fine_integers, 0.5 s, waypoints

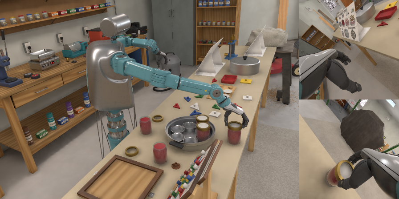R 554 -671 113, 0 0 -100, 86 -51 1, 66, tips 16 8 125, 23 89 126, 6 88 125. L 499 321 169, 0 0 -100, -86 -50 0, 77, tips 15 -1 124, 24 -92 126, 6 -92 126. Base. Camera -122 -1587 818, 22 87 -44, 96 -28 -8
55447,-67054,11292,27278,15477,37,6560,1618,791,12460,2336,8876,12555,588,8825,12542,49929,32061,16937,27205,-15646,29,7677,1476,-66,12428,2390,-9244,12564,628,-9243,12554,0,0,0

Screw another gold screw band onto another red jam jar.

55452,-67062,10636,28048,14097,-22,5090,1718,4390,11760,2176,6903,12451,616,7042,12232,49925,32062,16935,27211,-15648,11,7721,1491,-15,12424,2387,-9262,12562,621,-9232,12553,-1,0,-1
